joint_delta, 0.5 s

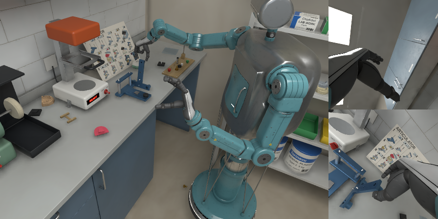R joints 59 46 -35 92 33 -95 50, 574 -387 1092, -1 0 -100, 86 -52 -1, 30, tips 15 15 124, 15 77 125, 6 44 74. L joints 4 7 -2 119 2 21 -1, 497 217 1236, 97 -6 22, 23 8 -97, 96, tips 15 12 123, 21 -106 124, 4 -106 125. Torso joints 385. Base. Camera 567 929 1703, -9 -79 -60, -100 7 6

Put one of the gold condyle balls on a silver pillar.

R478501499500492520507499t500501500i500501500m500500500 B500500500
